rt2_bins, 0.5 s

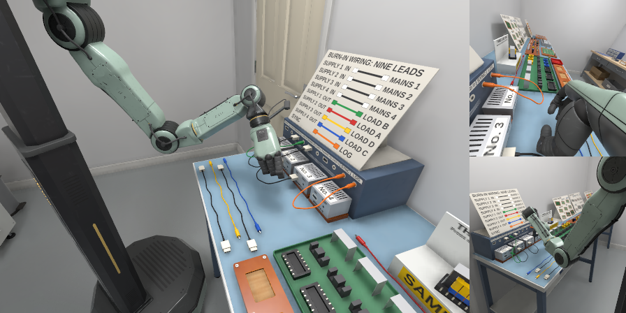R 340 -551 107, 18 -30 -94, -85 -53 1, 15, tips 22 33 129, 24 80 131, 8 53 88, -13 49 78. Base. Camera -209 -826 547, 64 55 -53, 63 -77 -4

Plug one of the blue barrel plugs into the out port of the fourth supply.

0 69 121 114 127 127 53 223 128 128 128 127 127 128 128 128 128 128 128 129 128 128 128
